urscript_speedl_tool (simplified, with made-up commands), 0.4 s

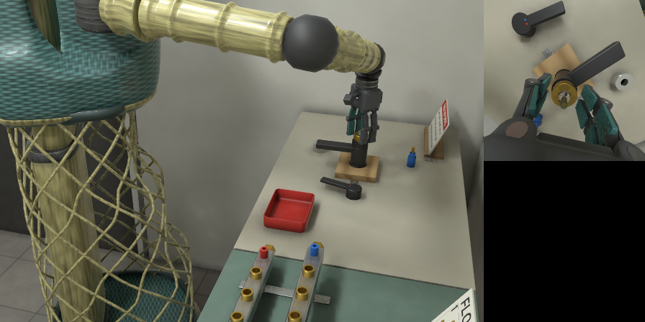R 353 719 1525, 0 100 0, -38 0 92, 56. Base. Camera 842, 0 47 88, 100 0 0

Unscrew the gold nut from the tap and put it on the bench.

speedl(in_tool([-0.001, 0.000, 0.001, 0.00, 0.00, 1.94]), a=5)
rq_move(126)
set_base([0.000, 0.000, 0.000])
